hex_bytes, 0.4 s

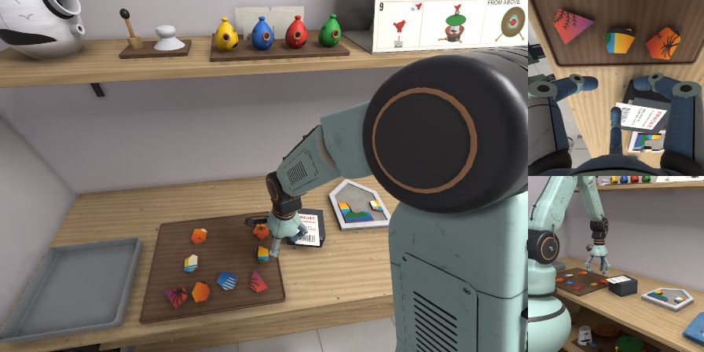R 52 611 335, 0 100 0, 40 0 92, 56, tips 0 -36 137, 31 18 137, -31 18 137. Base. Head -8 45. Camera 717, 0 71 71, 100 0 0

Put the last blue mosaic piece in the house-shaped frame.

BA54018437F28052A69B7800800800800800800800800800800800800800800
